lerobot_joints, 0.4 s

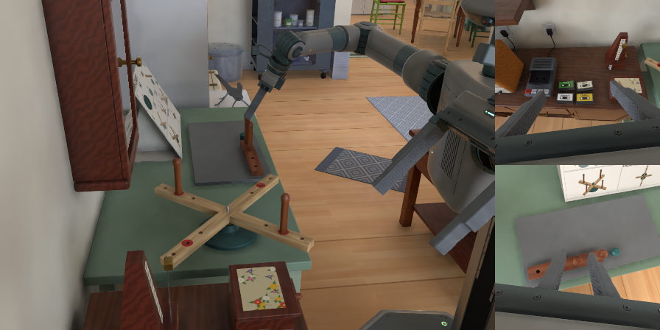R joints 104 75 -99 118 -107 76 56, 600 -459 174, 46 -8 -89, -18 -98 0, 42. L joints 62 111 -14 139 100 -88 -124, 360 497 408, 65 20 -73, 31 -95 2, 128. Torso joints 580. Base. Camera 555 1034 743, 3 -89 -46, -100 -4 1
{"right_j1.pos": 104.1, "right_j2.pos": 74.5, "right_j3.pos": -98.8, "right_j4.pos": 117.8, "right_j5.pos": -107.0, "right_j6.pos": 76.3, "right_j7.pos": 55.7, "right_grip.pos": 33, "left_j1.pos": 61.9, "left_j2.pos": 111.2, "left_j3.pos": -13.8, "left_j4.pos": 138.9, "left_j5.pos": 100.2, "left_j6.pos": -87.6, "left_j7.pos": -123.7, "left_grip.pos": 100, "t1.pos": 580.1, "forward.pos": 0.0, "left.pos": 0.0, "turn_left.pos": 0.0}

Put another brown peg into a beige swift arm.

{"right_j1.pos": 103.7, "right_j2.pos": 75.0, "right_j3.pos": -98.8, "right_j4.pos": 117.7, "right_j5.pos": -107.9, "right_j6.pos": 75.7, "right_j7.pos": 55.9, "right_grip.pos": 33, "left_j1.pos": 61.9, "left_j2.pos": 111.2, "left_j3.pos": -13.8, "left_j4.pos": 138.9, "left_j5.pos": 100.2, "left_j6.pos": -87.6, "left_j7.pos": -123.6, "left_grip.pos": 100, "t1.pos": 580.1, "forward.pos": 0.0, "left.pos": -0.2, "turn_left.pos": 0.0}
